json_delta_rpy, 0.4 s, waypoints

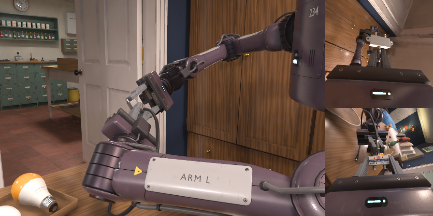R 534 -16 161, 34 90 -29, 49 10 86, 54. L 521 21 163, -5 -92 39, 67 26 70, 11. Base. Camera 402 631 294, 11 -97 -20, -99 -11 1

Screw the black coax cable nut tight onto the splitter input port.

{"right": {"position": {"x": 1.0, "y": 0.0, "z": 1.1}, "rotation": {"roll": 0.3, "pitch": 0.0, "yaw": -0.1}, "grip": 0.36}, "left": {"position": {"x": -0.7, "y": -0.8, "z": 1.2}, "rotation": {"roll": 11.5, "pitch": -14.5, "yaw": -6.2}, "grip": 0.07}, "base": {"forward": 0.1, "left": -0.2, "turn_left": 0.0}}
